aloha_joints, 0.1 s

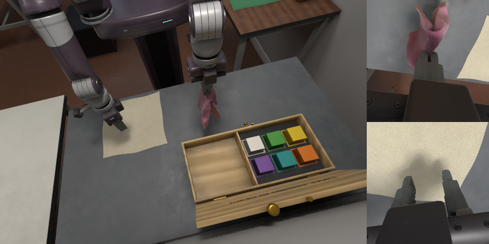R joints 2 33 39 86 0 21 -110, 442 -199 873, 0 0 -100, 95 31 0, 42. L joints -8 28 20 88 0 44 7, 486 132 1015, 0 0 -100, -1 -100 0, 2. Torso joints 765. Base. Camera 826 37 1475, -47 0 -88, 20 97 -10
[-0.136, 0.481, 0.356, 1.530, -0.004, 0.776, 0.127, 0.02, 0.027, 0.580, 0.681, 1.505, 0.002, 0.373, -1.920, 0.45, 0.765, 0.000, 0.000, 0.000]

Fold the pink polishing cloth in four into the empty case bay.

[-0.135, 0.481, 0.356, 1.531, -0.005, 0.776, 0.127, 0.00, 0.027, 0.580, 0.681, 1.505, 0.002, 0.373, -1.920, 0.45, 0.765, 0.000, 0.000, 0.000]
